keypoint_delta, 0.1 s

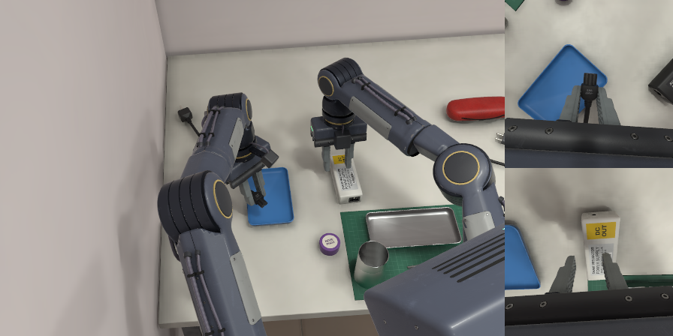R 147 1102 830, 3 98 -19, 99 0 14, 37. L -35 1094 744, 18 96 -20, -75 0 -66, 22. Camera 1165, -3 80 60, 100 4 0

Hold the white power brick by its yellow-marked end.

R503498514466502506531502512 L499501500516500514484500485
